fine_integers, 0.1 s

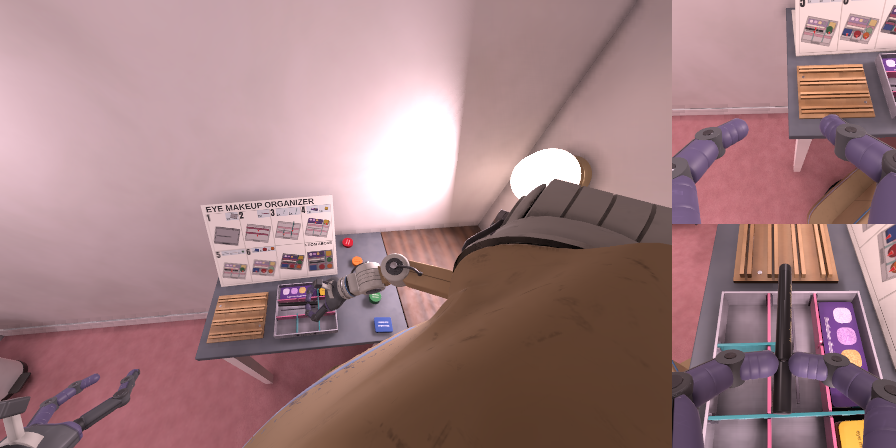R 340 -165 81, 49 59 -64, 77 -64 1, 6, tips 0 -12 129, 0 11 130. L 390 215 260, 62 -44 -64, -58 -82 0, 52, tips 0 34 146, 0 -34 146. Base. Head -41 48. Camera 73 -52 754, 50 -44 -74, -66 -75 0
33969,-16548,8138,-23202,-10948,-10874,579,0,-1182,12942,0,1057,13033,38992,21518,26031,25117,-8016,11692,5211,0,3447,14597,0,-3423,14644,0,0,0,-7227,8385

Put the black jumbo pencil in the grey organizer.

34573,-15918,8179,-22720,-11564,-10595,0,0,-172,12316,0,-605,12021,38977,21538,26026,25116,-8019,11693,5216,0,3460,14598,0,-3391,14640,10,1,4,-7227,8385
